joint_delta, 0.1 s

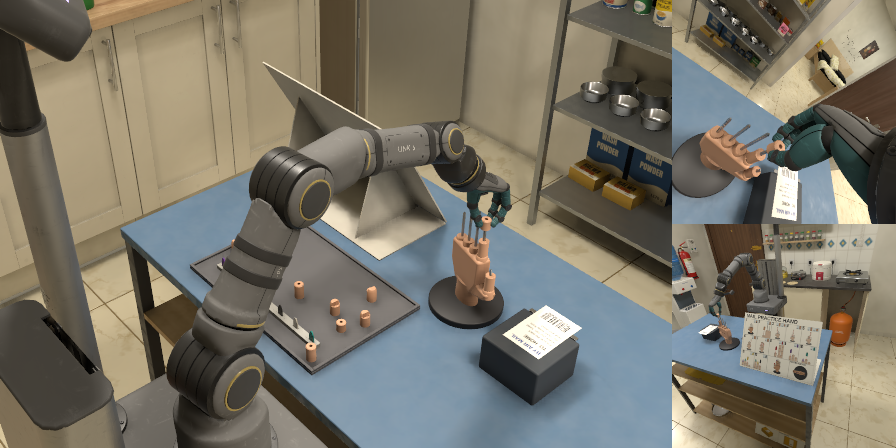R joints -8 28 -3 81 -23 38 37, 624 25 218, 2 -2 -100, 95 -30 2, 10, tips 13 27 105, 20 51 106, 5 50 106. Torso joints 575. Base. Camera -356 -737 1111, 52 61 -59, 76 -65 0

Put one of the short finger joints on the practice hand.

R493512491520489469518490t500506499i499496499m500495498 B500500500
